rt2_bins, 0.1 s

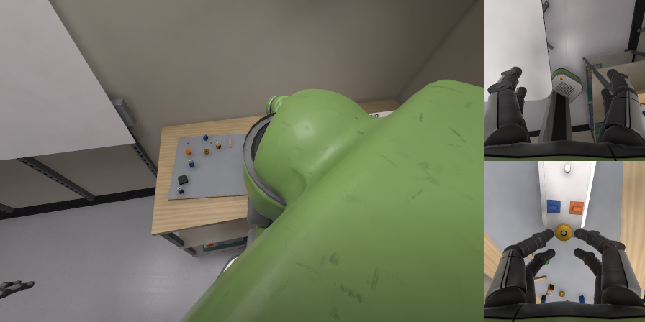R 246 -549 120, 0 0 -100, -38 92 0, 31, tips 19 -23 146, 18 24 146, -18 24 147, -18 -24 146. L 515 322 202, 0 0 -100, 52 -85 0, 126, tips 18 74 147, 18 -74 147, -18 -74 147, -18 74 147. Base. Head -56 55. Camera 73 -60 774, 32 -48 -82, -83 -56 0

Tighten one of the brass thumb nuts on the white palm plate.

0 127 128 127 128 128 128 239 128 129 128 128 126 128 128 126 128 128 130 128 128 128 128 128 128 128 0 128 128 128 128 128 128 128 128 128 128 128 128 128 128 128 128 128
